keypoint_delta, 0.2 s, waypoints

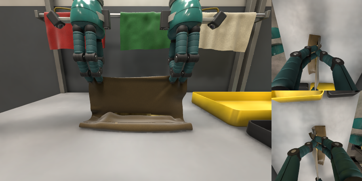R 98 17 231, 0 100 0, 0 0 -100, 0, tips 0 -8 145, 12 2 146, -12 3 146. L -97 15 233, 0 100 1, 1 -1 100, 0, tips 0 5 146, 12 -5 147, -12 -6 148. Base. Head 0 13. Camera 135, 0 22 98, 100 0 0

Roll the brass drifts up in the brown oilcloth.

R501497497500500500500500500t500520489i500485492m500485492 L499497497500500504500500495t500477487i500518491m500518491 B500500500 E500501
